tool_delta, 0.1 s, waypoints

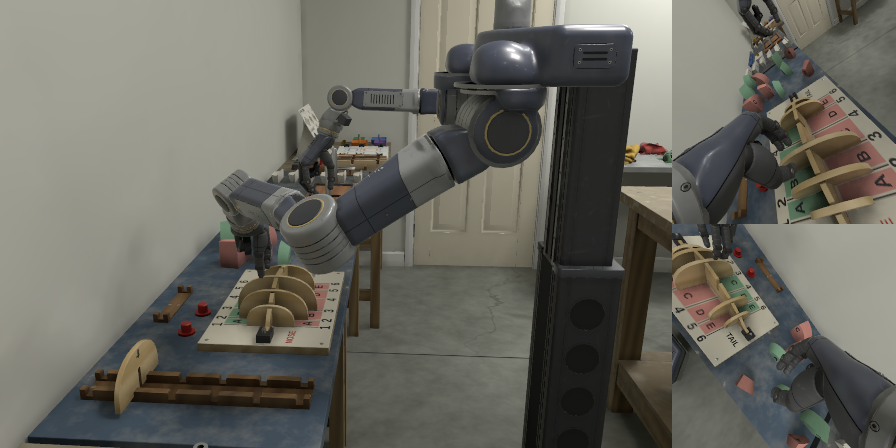R -39 352 1583, 25 97 6, -93 26 -25, 27, tips 15 26 125, 23 68 126, 7 68 126, -10 40 66, -21 39 60. L -163 452 1244, 5 100 8, 0 8 -100, 26, tips 15 -26 124, 24 -67 125, 7 -67 125, -10 -41 62, -21 -39 56. Base. Camera 553, 0 27 96, 100 1 0

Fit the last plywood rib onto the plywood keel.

R501500500500500499499t500501500i500500500m500500500r500500500l500500500 L461558473499497467501t500501500i500500500m500499500r500500502l500500502 B500500500
